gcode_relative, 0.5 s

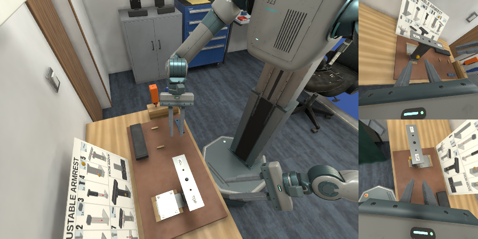R 548 -32 245, 30 41 -86, 83 -56 3, 29. L 513 254 213, 57 -58 -58, -22 -79 57, 43. Base. Camera 782 343 809, -37 -56 -74, -83 56 -1

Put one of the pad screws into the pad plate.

T1 G91 G1 X-56.0 Y-86.9 Z-48.5 A5.0 B-4.0 C-9.1 S28.9
